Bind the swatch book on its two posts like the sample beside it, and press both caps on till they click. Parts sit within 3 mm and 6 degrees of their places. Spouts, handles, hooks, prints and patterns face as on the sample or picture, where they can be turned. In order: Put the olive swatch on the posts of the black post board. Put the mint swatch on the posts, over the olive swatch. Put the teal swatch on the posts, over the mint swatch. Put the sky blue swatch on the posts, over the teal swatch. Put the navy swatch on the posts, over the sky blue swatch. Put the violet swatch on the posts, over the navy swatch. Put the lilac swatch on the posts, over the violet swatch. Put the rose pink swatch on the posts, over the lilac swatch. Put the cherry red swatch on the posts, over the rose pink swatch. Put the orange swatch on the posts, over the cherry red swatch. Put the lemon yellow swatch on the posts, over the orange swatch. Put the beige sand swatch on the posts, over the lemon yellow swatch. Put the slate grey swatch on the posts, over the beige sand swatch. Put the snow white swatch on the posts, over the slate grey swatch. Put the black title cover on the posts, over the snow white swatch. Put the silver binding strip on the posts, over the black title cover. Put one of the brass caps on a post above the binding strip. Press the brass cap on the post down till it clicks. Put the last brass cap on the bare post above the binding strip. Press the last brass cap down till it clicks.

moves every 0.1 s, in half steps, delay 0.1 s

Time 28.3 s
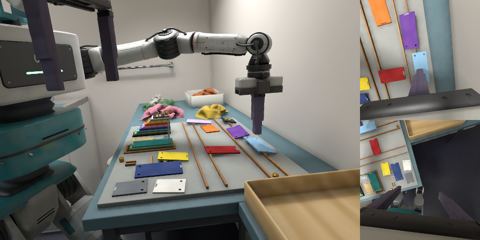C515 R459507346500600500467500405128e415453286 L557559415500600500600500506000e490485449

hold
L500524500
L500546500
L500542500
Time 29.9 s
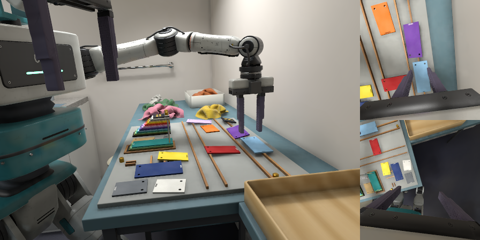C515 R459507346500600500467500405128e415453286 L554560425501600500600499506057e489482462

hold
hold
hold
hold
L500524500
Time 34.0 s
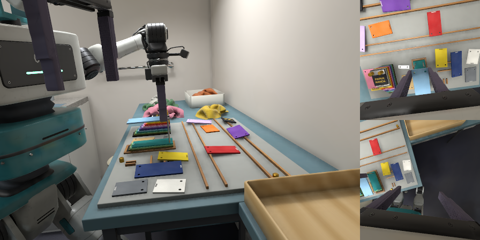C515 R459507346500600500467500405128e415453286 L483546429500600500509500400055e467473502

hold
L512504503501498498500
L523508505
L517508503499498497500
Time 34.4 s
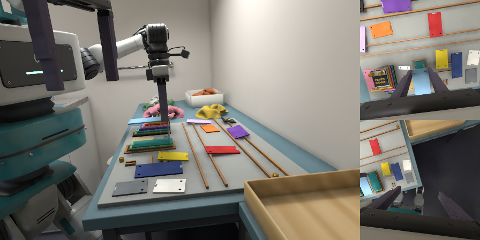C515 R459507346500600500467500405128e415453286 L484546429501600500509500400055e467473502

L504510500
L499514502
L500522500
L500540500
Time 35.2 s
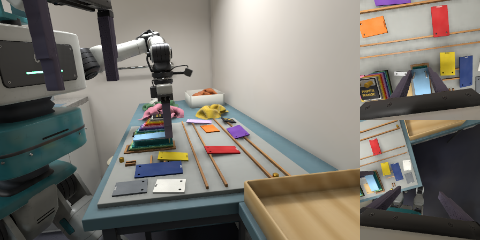C515 R459507346500600500467500405128e415453286 L486562430502600500510500401055e470478502

L500516500500500500513e503506499
hold
hold
hold
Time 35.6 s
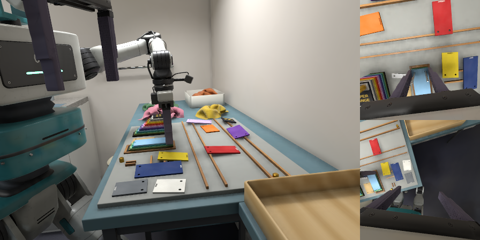C515 R459507346500600500467500405128e415453286 L486566430501600500510500401063e471479501

hold
hold
R495500478500526500500 L500474500
R489500453500554500500 L500444500500500500493
R487500435500570500500 L498416499
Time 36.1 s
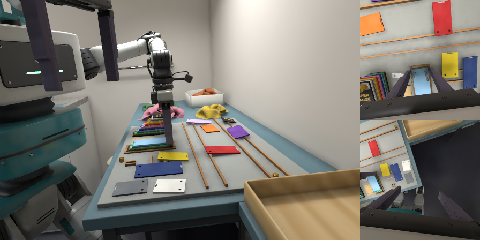C515 R459508344500600500460500408128e413454285 L486564430502600500510500401068e470479501

R486500429500578500500e447500469 L498398499
R488500436500572500500e449498475 L497392493
R490500449500558500500 L493400481502502501500
R495500471499532502500 L482452451506502502500e524448444
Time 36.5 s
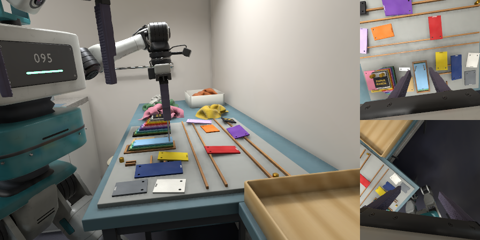C515 R456507329500600501417501444128e402454278 L485542429502600500510500401061e467472502

R498500492 L470510420508500503500e544448407
R500500500498500499500 L468544409510500504500
L467556410508500503500
R500500500500500500500 L465560409506502502500
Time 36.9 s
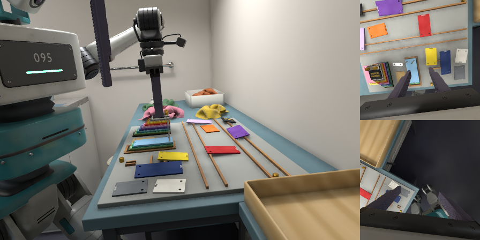C515 R455507326500600500410500456128e400454277 L480540414500600506509506401061e475462484

L465562409506502502500
L467562410506500502500
L469558414506500502500
L474548429e506518404
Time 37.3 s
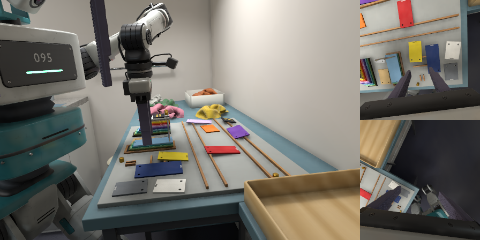C515 R455507326500600500410500456128e400454277 L472553394499599512508512401061e483463457

L482536451502500501500
L490518475
L497506493
hold
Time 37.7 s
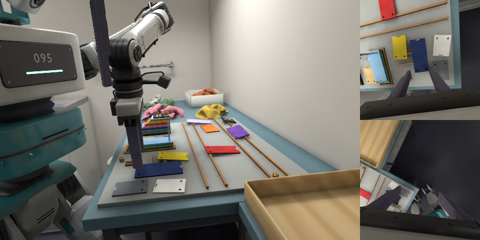C515 R455507326500600500410500456128e400454277 L468561383498599516508516402061e484466441

hold
hold
L500522500498502499503
L499544502
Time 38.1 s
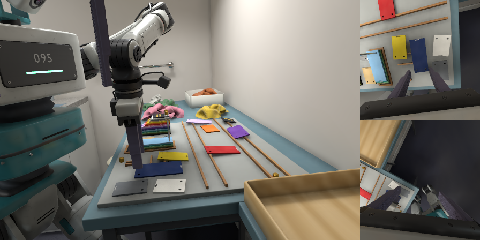C515 R455507326500600500410500456128e400454277 L468561383499599515508515401061e484466441

L499540502
L500524500
L500512500
L500508500
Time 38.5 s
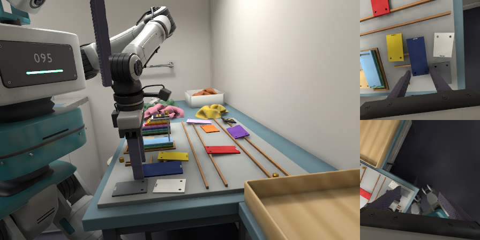C515 R455507326500600500410500456128e400454277 L468568383499599514507514401064e486470439

hold
L500502500500500500483
hold
hold
hold
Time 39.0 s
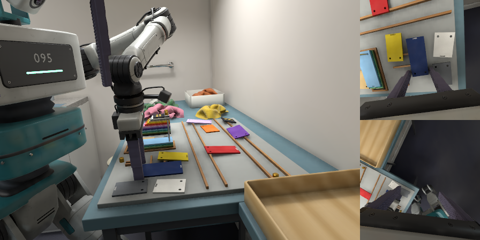C515 R455507326500600500410500456128e400454277 L468569383499599514507514401064e486470439

hold
L500502500
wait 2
L501478503500504500500
L501452506501512503500
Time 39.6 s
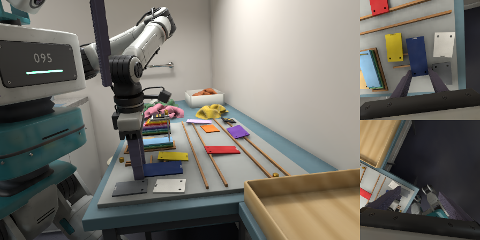C515 R455507326500600500410500456128e400454277 L468569383499599514507514401055e486470439

L503440518498536506500
L509442531497562508500
L510460540496576510500
L509478541496580510500
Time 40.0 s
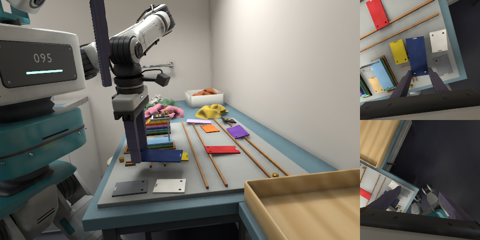C515 R455507326500600500410500456128e400454277 L469558387499599513479513403055e485466448

L509486541496582510500e501508555
L510488540497582508500
L510490540497582508500
L508492540497582508500
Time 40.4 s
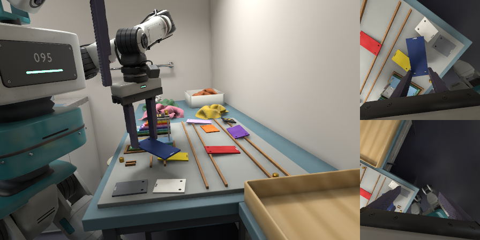C515 R455507326500600500410500456128e400454277 L471553396500600510426507433055e485468461

L509490541496582507500
L509490541496582507500
L510490540497582505500e486512552
L510490540497582505500e482510550
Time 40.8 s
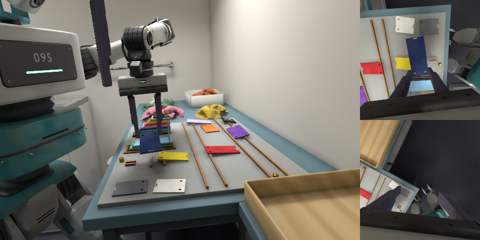C515 R455507326500600500410500456128e400454277 L473551405500600507400500490055e484473475

L510488540497582505500
L509490541498582503500
L509490541498582503500
L509490539498582503500
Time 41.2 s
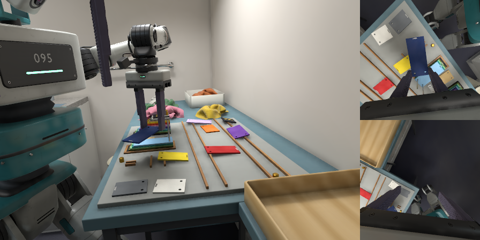C515 R455507326500600500410500456128e400454277 L475549415500600504414498551055e480476487

L509490541497582501500e473514547
L510490540497582501500e471512546
L510490537497576501500e472514541
L506492532497564501500
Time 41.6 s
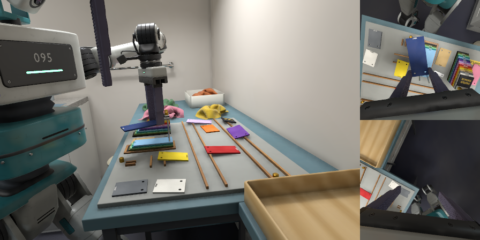C515 R455507326500600500410500456128e400454277 L478546424500600501461499592055e474480498

L503496518500538500500
L501500506
hold
hold
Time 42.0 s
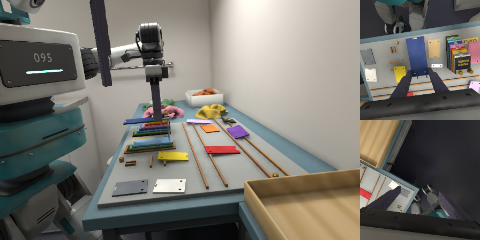C515 R455507326500600500410500456128e400454277 L478545428500600500491500600055e470482503

hold
L512502503
L527504505502500501500
L532504506
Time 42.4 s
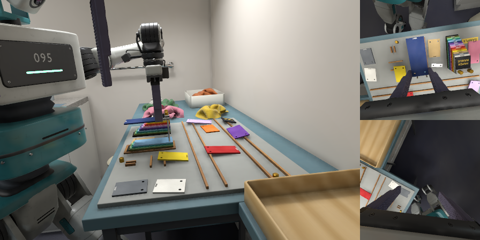C515 R455507326500600500410500456128e400454277 L480546428500600500491500600055e470483503

L529504507
L518506505
L508510503
L500514500
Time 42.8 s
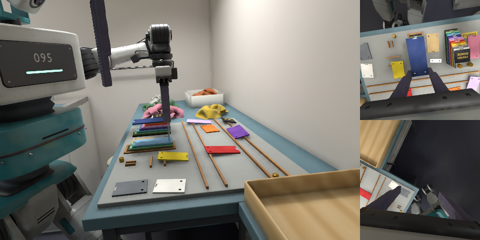C515 R455507326500600500410500456128e400454277 L485547429500600501491499600055e471484502

L498520499
L500538500
L500556500
L500562500
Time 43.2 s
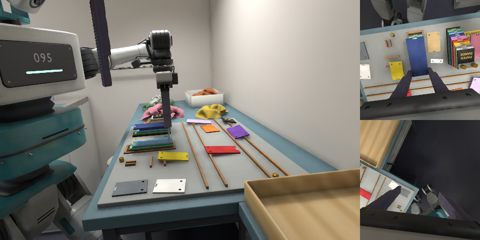C515 R455507326500600500410500456128e400454277 L485552430500600501491499600055e471486503

L500556500e503512495
L500536500
L500514500500500500513
hold
